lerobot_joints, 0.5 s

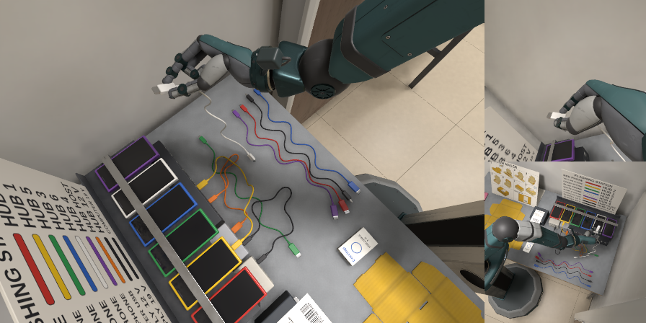R joints -35 41 109 -45 79, 607 421 371, 28 91 -31, 96 -29 0, 3, tips 16 34 125, 16 60 126, 7 45 62. Torso joints 814. Base. Camera 338 489 719, 26 -17 -95, -67 -74 -5
{"j1.pos": -34.6, "j2.pos": 40.8, "j3.pos": 109.0, "j4.pos": -45.4, "j5.pos": 78.8, "grip.pos": 4, "thumb_x.pos": 15.6, "thumb_y.pos": 34.2, "thumb_z.pos": 124.8, "index_x.pos": 15.9, "index_y.pos": 60.3, "index_z.pos": 126.3, "middle_x.pos": 6.6, "middle_y.pos": 45.1, "middle_z.pos": 62.3, "t1.pos": 814.5, "forward.pos": 0.0, "left.pos": 0.0, "turn_left.pos": 0.0}

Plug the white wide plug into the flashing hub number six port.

{"j1.pos": -34.4, "j2.pos": 42.4, "j3.pos": 107.8, "j4.pos": -45.1, "j5.pos": 78.2, "grip.pos": 0, "thumb_x.pos": 16.5, "thumb_y.pos": 44.6, "thumb_z.pos": 121.7, "index_x.pos": 17.0, "index_y.pos": 49.7, "index_z.pos": 122.9, "middle_x.pos": 6.5, "middle_y.pos": 45.2, "middle_z.pos": 62.3, "t1.pos": 814.4, "forward.pos": 0.2, "left.pos": 0.0, "turn_left.pos": 0.0}
